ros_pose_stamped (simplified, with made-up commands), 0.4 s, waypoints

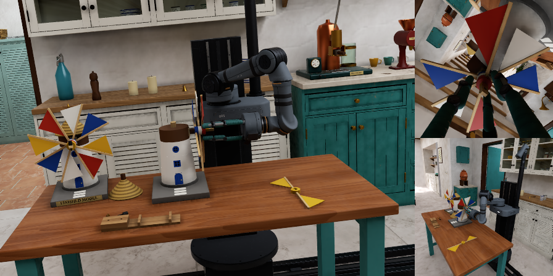R 450 -119 207, 0 -100 2, 14 -2 -99, 44. Base. Camera 2079 -227 583, -97 7 -24, 9 99 -9
pose: {position: {x: 0.4496, y: -0.1186, z: 0.2070}, orientation: {x: 0.049, y: 0.698, z: -0.713, w: 0.052}}
gripper: {position: 0.0443}
base: {forward: 0.0000, left: 0.0000, turn_left: 0.000}

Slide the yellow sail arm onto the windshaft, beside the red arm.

pose: {position: {x: 0.4498, y: 0.0086, z: 0.2098}, orientation: {x: -0.032, y: 0.797, z: -0.603, w: -0.020}}
gripper: {position: 0.0483}
